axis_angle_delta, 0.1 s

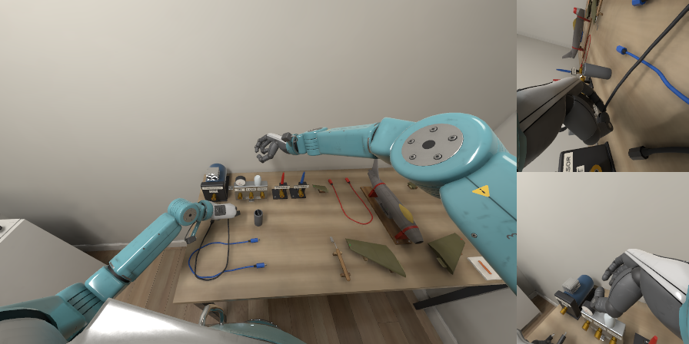R 587 127 251, -27 69 -67, 91 40 6, 8, tips 18 31 106, 18 64 107, 6 43 74. L 461 213 37, 49 13 -86, -35 94 -5, 0, tips 18 -36 106, 19 -54 108, 6 -44 65. Base. Head 12 44. Camera 113 17 640, 70 15 -70, 21 -98 0

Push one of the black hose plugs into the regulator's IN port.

right position: 0.0 0.0 0.0; gripper: 0.8; thumb: 0.1 -0.1 0.0; index: -0.1 0.0 0.0; middle: 0.0 0.0 0.0
left position: 2.2 -1.9 0.4; rotation: 0.00 0.04 -1.00 1.2; thumb: 0.0 -0.3 -0.1; index: 0.0 0.3 -0.2; middle: 0.0 0.0 -0.1
base: 0.0 0.0 0.0
